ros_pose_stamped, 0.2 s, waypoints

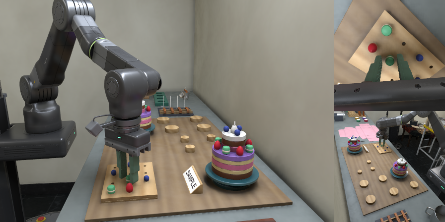R 419 -556 43, 0 0 -100, -68 73 0, 29. Base. Camera 423 -1140 357, 15 96 -25, 99 -16 0
pose: {position: {x: 0.4188, y: -0.5562, z: 0.0425}, orientation: {x: 0.368, y: -0.930, z: -0.001, w: 0.002}}
gripper: {position: 0.0287}
base: {forward: 0.0000, left: 0.0000, turn_left: 0.000}

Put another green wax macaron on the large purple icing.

pose: {position: {x: 0.4187, y: -0.5558, z: 0.0358}, orientation: {x: 0.368, y: -0.930, z: 0.000, w: 0.001}}
base: {forward: 0.0001, left: 0.0006, turn_left: 0.000}
